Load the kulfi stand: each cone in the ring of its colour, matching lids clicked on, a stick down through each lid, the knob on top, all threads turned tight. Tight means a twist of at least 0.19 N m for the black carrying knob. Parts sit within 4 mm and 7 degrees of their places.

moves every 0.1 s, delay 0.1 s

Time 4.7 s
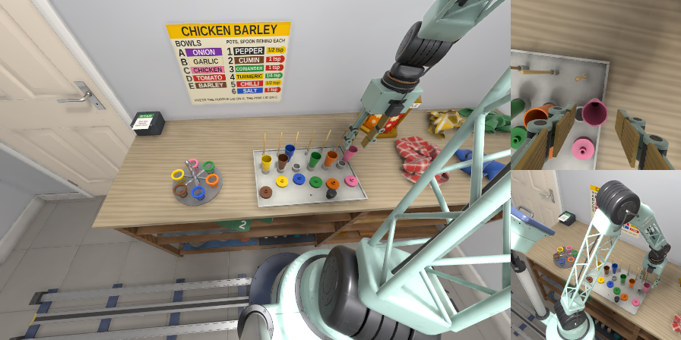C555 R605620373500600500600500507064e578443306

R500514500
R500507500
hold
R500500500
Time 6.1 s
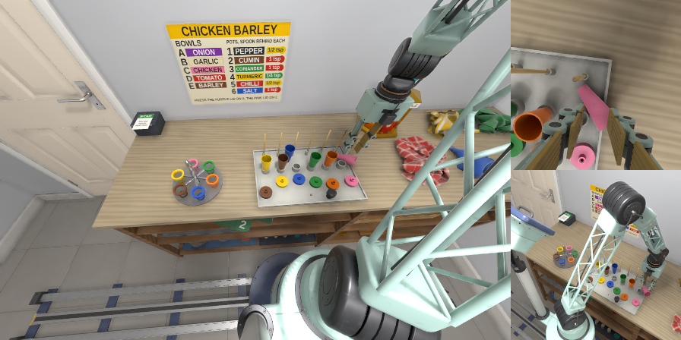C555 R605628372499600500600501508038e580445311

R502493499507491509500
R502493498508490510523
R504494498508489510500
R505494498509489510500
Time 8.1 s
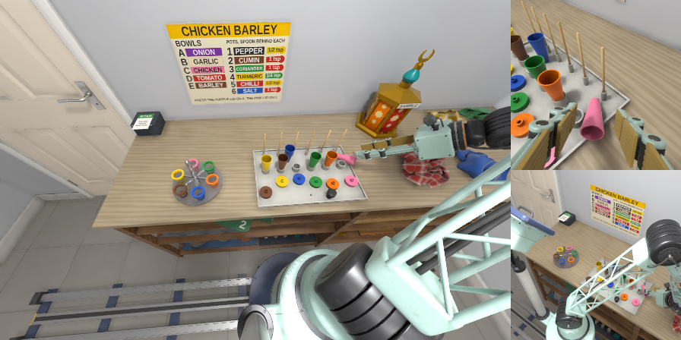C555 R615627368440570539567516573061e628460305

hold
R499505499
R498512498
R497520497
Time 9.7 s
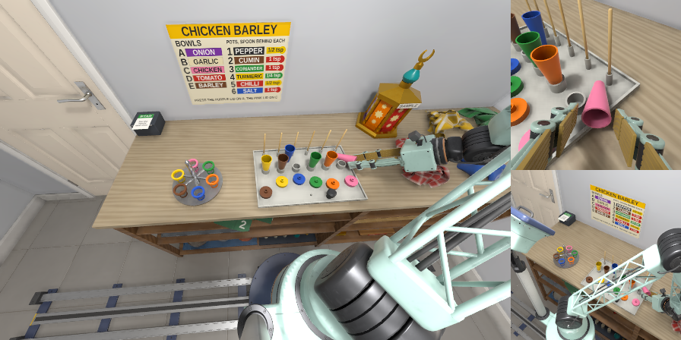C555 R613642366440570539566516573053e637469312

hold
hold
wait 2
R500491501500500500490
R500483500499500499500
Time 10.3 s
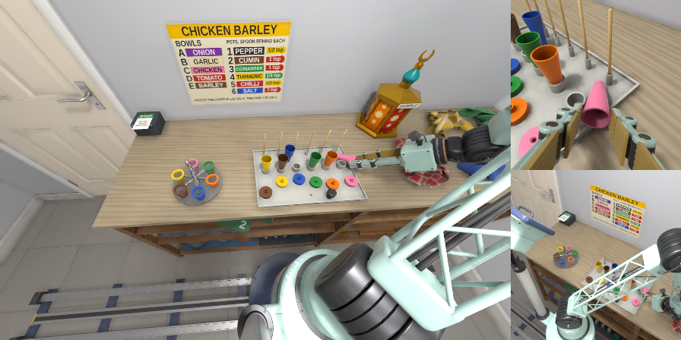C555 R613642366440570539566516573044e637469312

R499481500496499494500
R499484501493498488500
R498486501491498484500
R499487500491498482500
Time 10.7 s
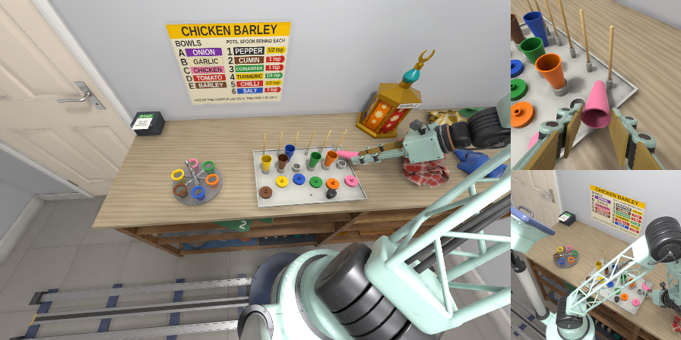C555 R613635366445576534567515573044e626460308

R498487501490497482500
R499487501490497483500
R499487501490497483500
R499487501490497483500
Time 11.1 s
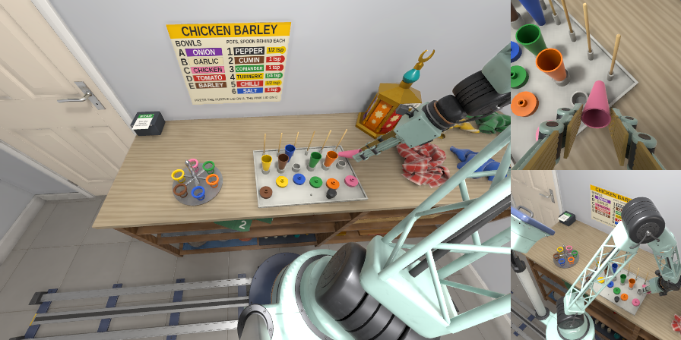C555 R613628366469593519567507574044e604449304

R498487501490497484500
R498488501489497484500
R499489501490497485500
R499489501490497485500
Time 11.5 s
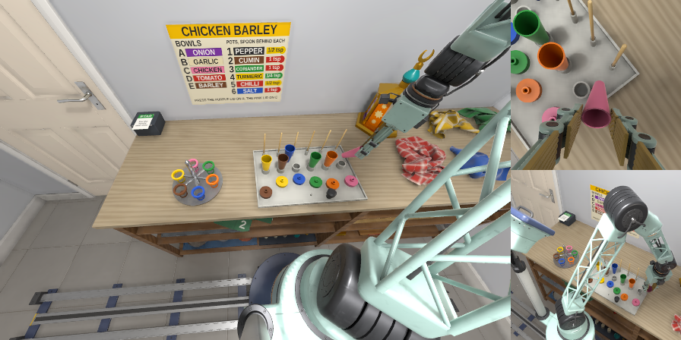C555 R612623366491599505565502576044e587443303

R499489500489497484500
R497489500488497484500
R498489500488497484500
R498489499488497484500
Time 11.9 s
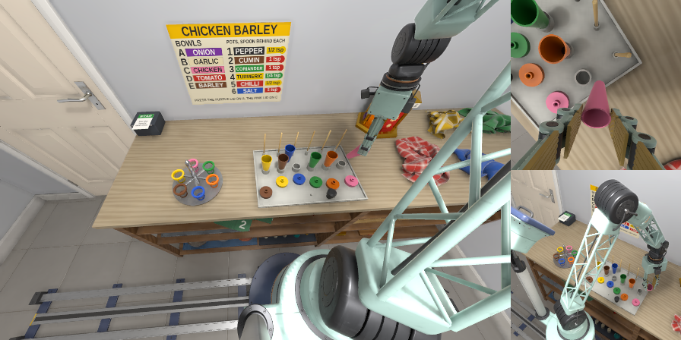C555 R611618366514598489561500579044e576442305

R498491497488497484500
R497494495488498485500
R497498494490498487500
R497501494492499491500
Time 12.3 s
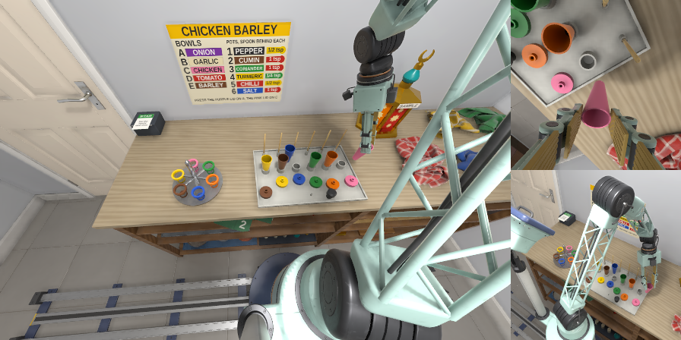C555 R610614365535590476558499581044e567444313

R498502495495499495500
hold
hold
R500500500
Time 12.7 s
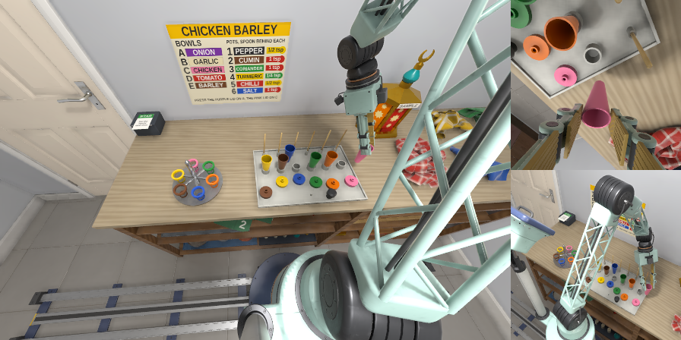C555 R609615364542586471557500582044e564447319

hold
R500497500e500497500
R500490500e500490500
R500482500e500482500
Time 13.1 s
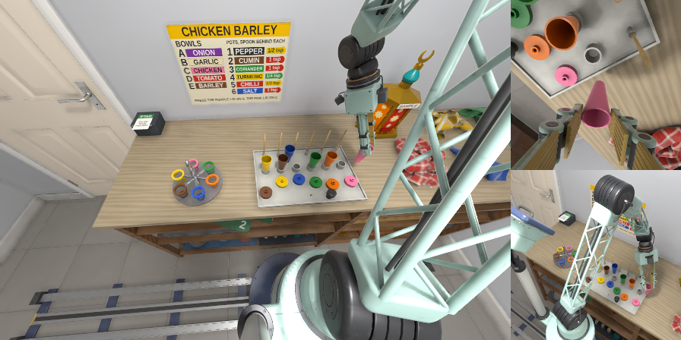C555 R609615364542586471557500582044e564447319

R500476500e500477498
R500472500e500476495
R500475500e500478497
R500480500e500480501
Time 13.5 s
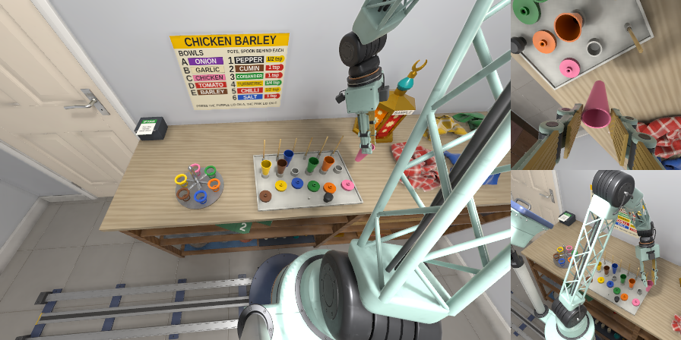C555 R609613364541586471557500582044e564447317

R500481500e500481503
R500479500e500480501
R500480500e500480501
R500482500e501480502
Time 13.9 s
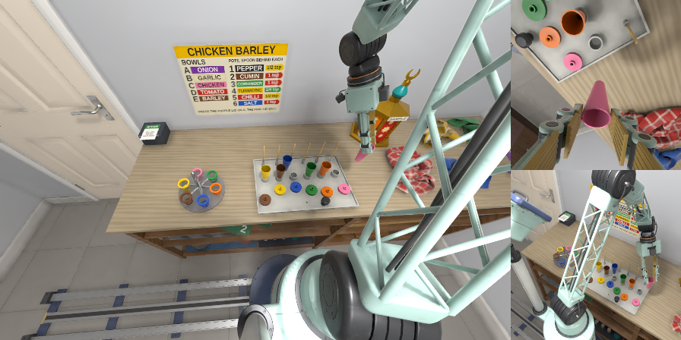C555 R609613364542586471557500582044e564447317

R500487500e501483506
R500494500e501491505
hold
hold
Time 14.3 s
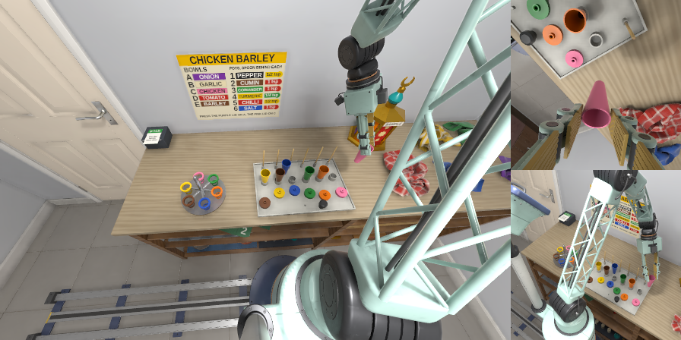C555 R609615364542586471557500582044e564447319

hold
hold
hold
B500503499
B500508497
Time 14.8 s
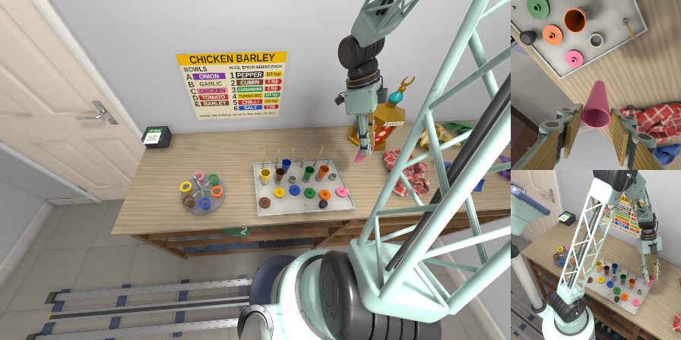C555 R609615364542586471557500582044e564447319

B500513494
B500519491
B500525489
B499530487
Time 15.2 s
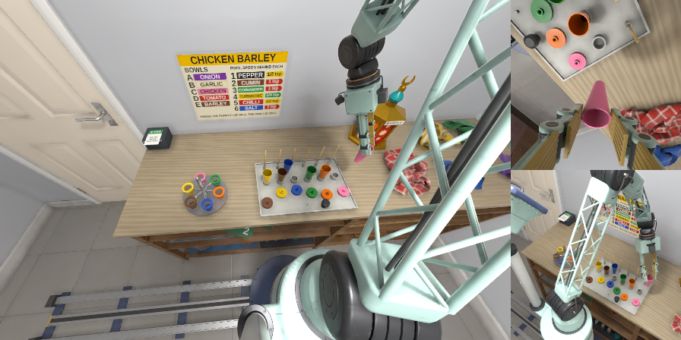C555 R609615364541586471557500582044e564447319

B499535485
B499540482
B498545480
B497549478
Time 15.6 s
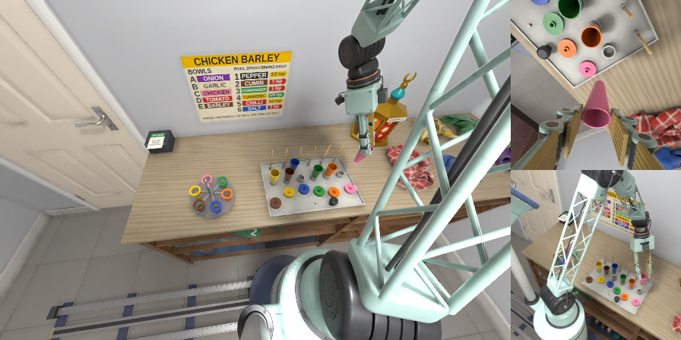C555 R609615364541586471557500582044e564447319

B496553477
R500500500500500499500 B495557475
B493561473
B491564472
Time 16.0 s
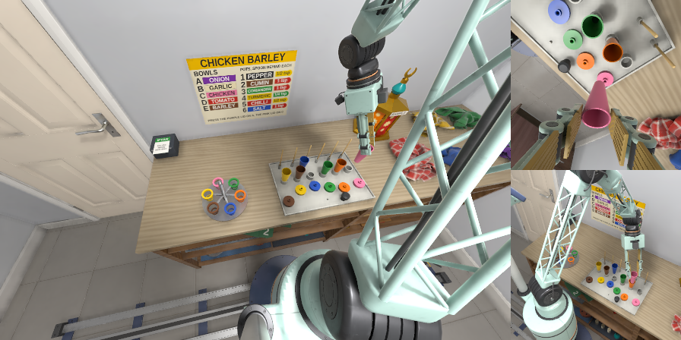C555 R609615364541586471557500582044e564447319

R500499499 B490566471
B488569470
B486570469
B485571469
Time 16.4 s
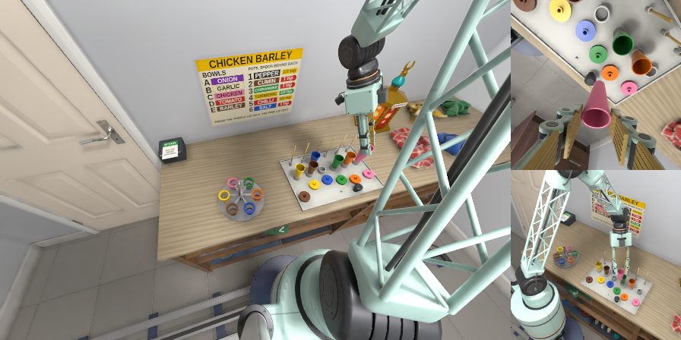C555 R610615364542586471557500582044e564447319

B483572469
B480572468
B478571468
B478571468
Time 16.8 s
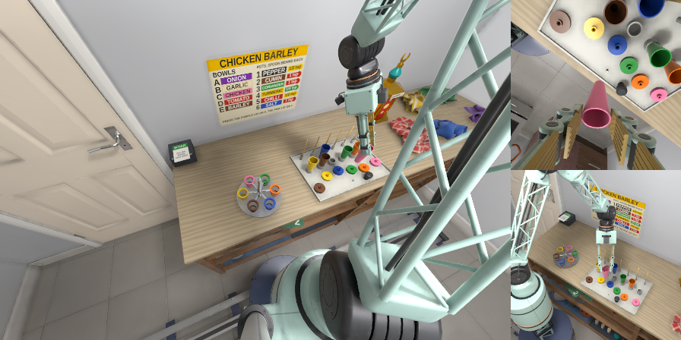C555 R610615364542586471557500582044e564447319

B477569469
B475566470
B474563470
B473561471
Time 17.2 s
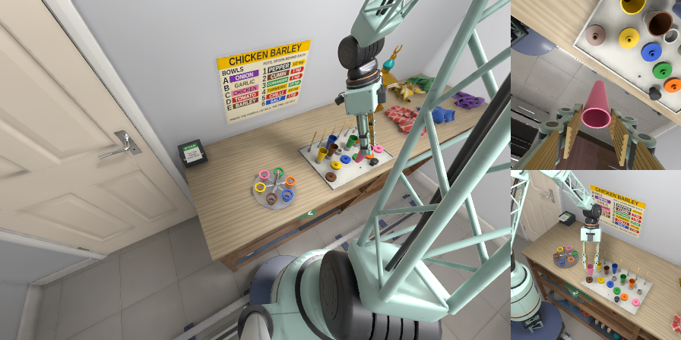C555 R610615364542586471557500582044e564447319

B474558473
B474555474
B474550475
B475546477
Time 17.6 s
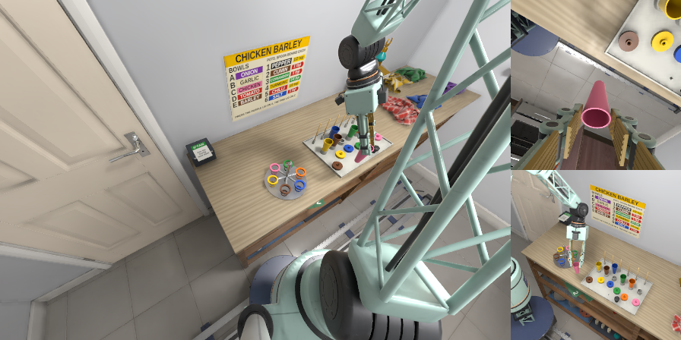C555 R610615364542586471557500582044e562447317

B477542479
B479538481
B480534482
B482529485
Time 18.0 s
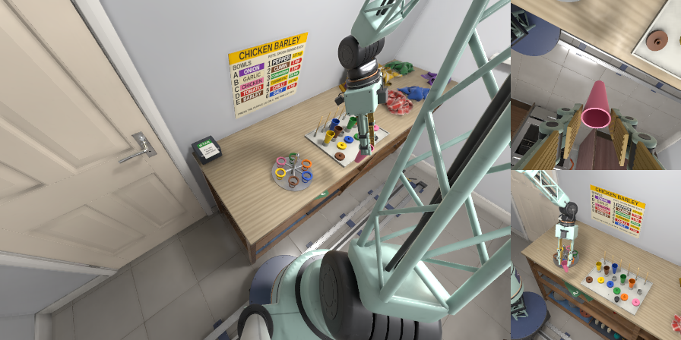C555 R610615364542586471557500582044e564447319

R500500500 B484524487
B487519490
B490515492
B494510494
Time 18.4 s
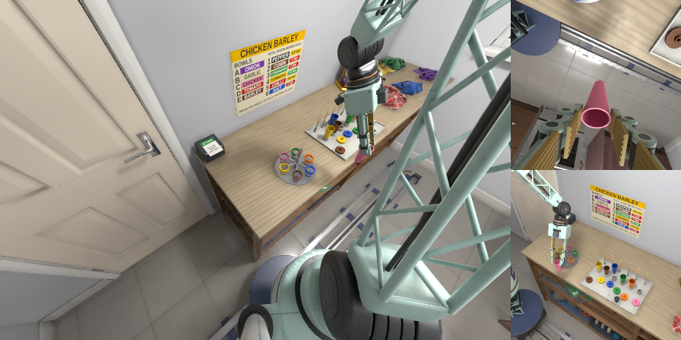C555 R609615364542586471557500582044e564447319

B497506497
hold
hold
hold
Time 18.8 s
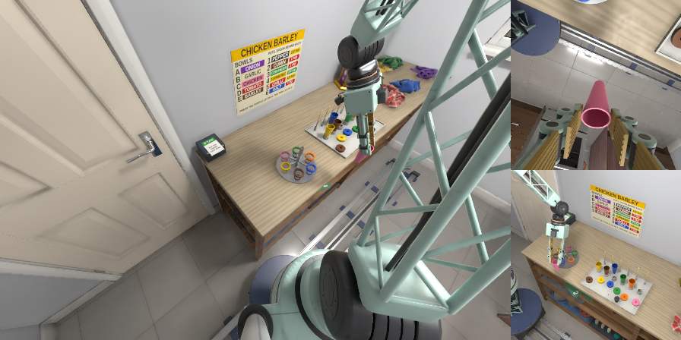C555 R609615364542586471557500582044e564447319

hold
R493501505
R484502512
R474503520
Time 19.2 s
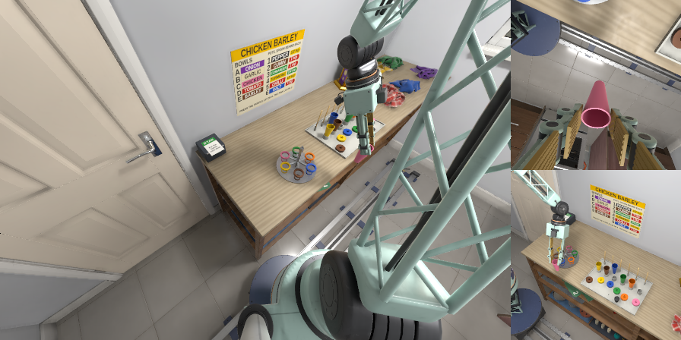C555 R608615365542586471557500582044e563447320

R467504526
R460506530
R456507533
R454508533
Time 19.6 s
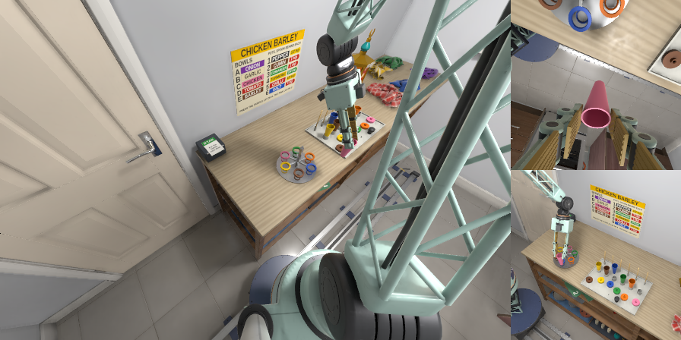C555 R597616373543586471557500582044e556451327

R453508532
R453509530
R452509529501500502500
R451511526
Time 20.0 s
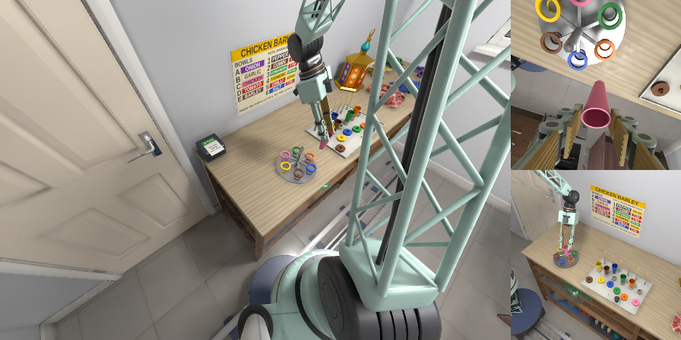C555 R575620388543585470557500582044e545457337

R450512523
R450514517
R452516509
R461518500
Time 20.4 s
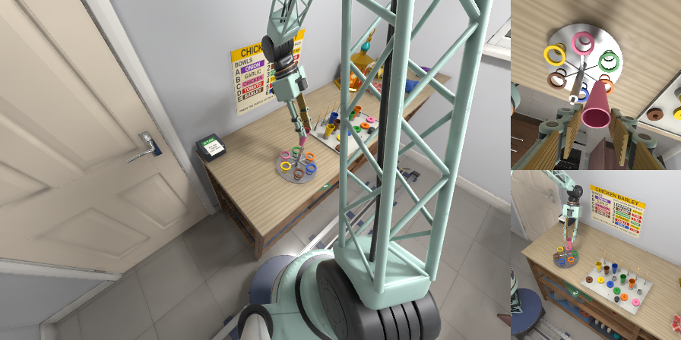C555 R553625398543585470557500582044e533465346

R472519492
R484516490
R492511493
R498506497
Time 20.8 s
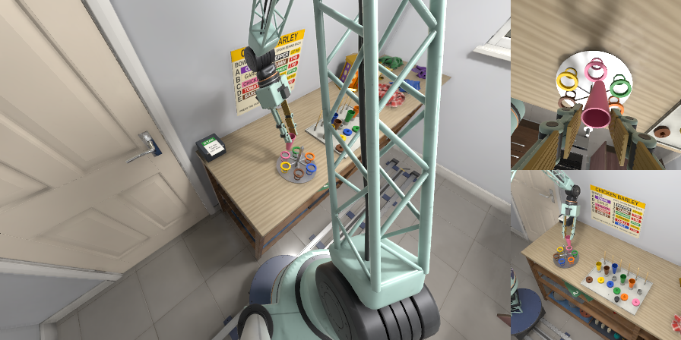C555 R541631397543585471557499582044e524469348

hold
hold
hold
R499507500
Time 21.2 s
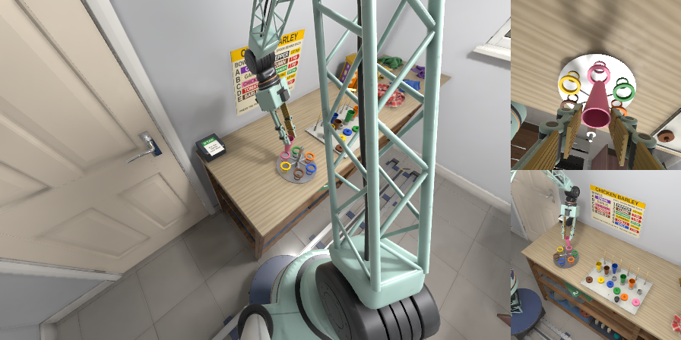C555 R540634395542586471557500582044e524469349

R498515500499500500500
R498523500
R499527500
R499526500
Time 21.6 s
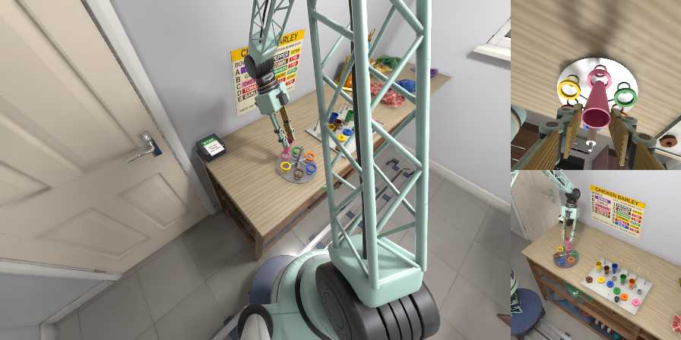C555 R539639395542586470557501582044e523473352

R499522500
R500515499
R500510500
R500507500
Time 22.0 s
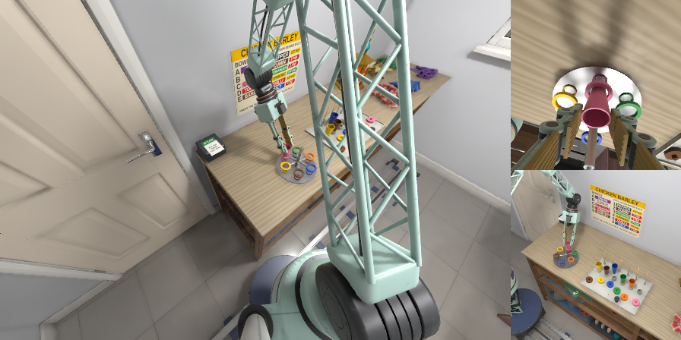C555 R539649395542586470557501582044e521478358

R500507500
hold
hold
hold
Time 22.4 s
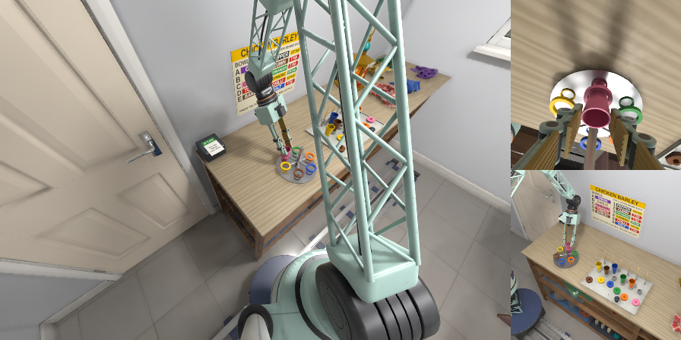C555 R539652395542586470557501582044e521480359

hold
R500500500500500500513
hold
hold
hold
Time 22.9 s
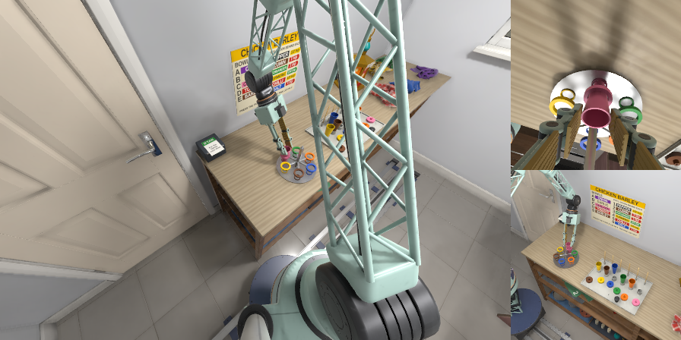C555 R539652395542586470557501582044e521479359

hold
hold
hold
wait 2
R500492500
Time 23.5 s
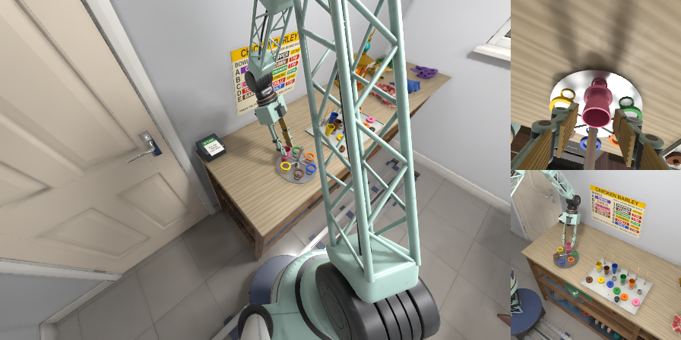C555 R539652395542586470557501582057e521479359

R501483501
R508476505503504501500
R517476510506508501500
R528483516508511502500
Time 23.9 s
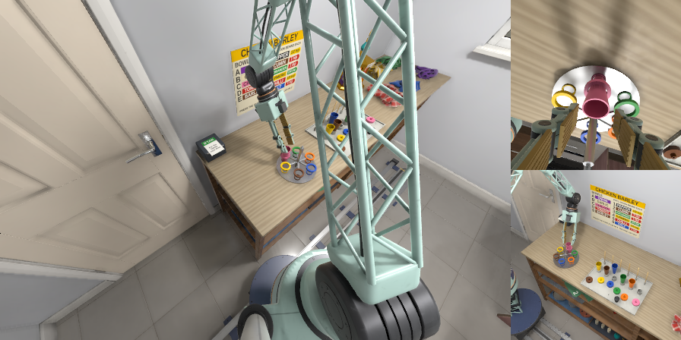C555 R540645396541587471559499581057e524475355

R534490521509513502507
R538495524510515502500
R538495523511516502500
R538496524511515503500
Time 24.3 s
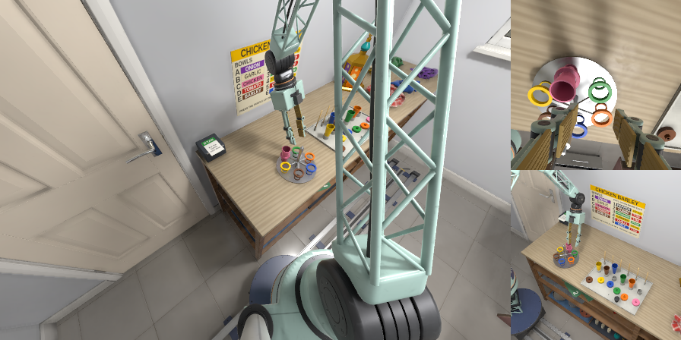C555 R551640403534591475571493570058e537470353

R538497524510515503500
R538498524510515503500
R538498524510515503500
R539498523510516503500
